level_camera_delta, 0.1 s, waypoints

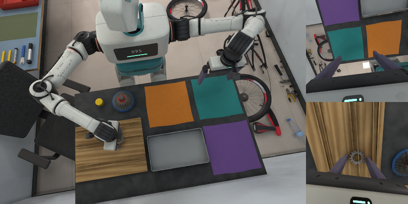R -206 912 99, 0 100 0, 6 0 100, 73. L 267 721 349, 0 100 0, -99 0 -15, 128. Base. Camera 939, -2 95 32, 100 3 0

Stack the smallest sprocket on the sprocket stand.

R500502500500500500500 L500500501 B500500500
